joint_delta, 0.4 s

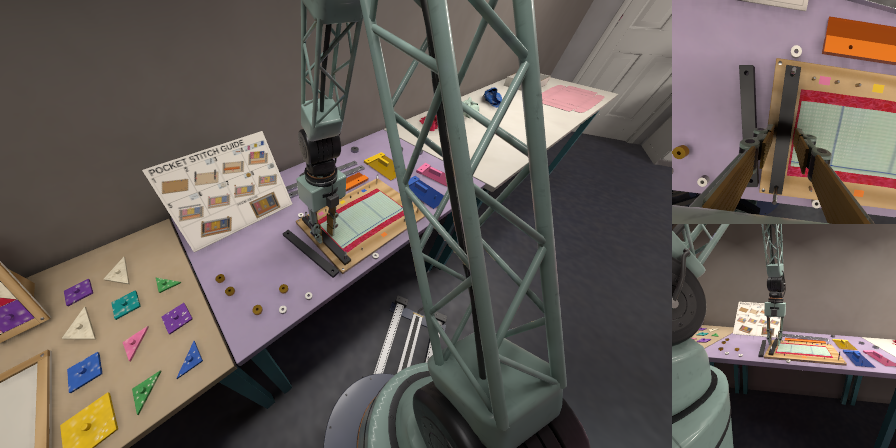R joints -10 33 129 -1 18 -14, 605 105 54, 0 0 -100, 42 -91 1, 40. Torso joints 37. Base. Head -13 48. Camera 57 192 705, 66 -15 -74, -23 -97 0

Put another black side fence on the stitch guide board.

R466450501505550493497
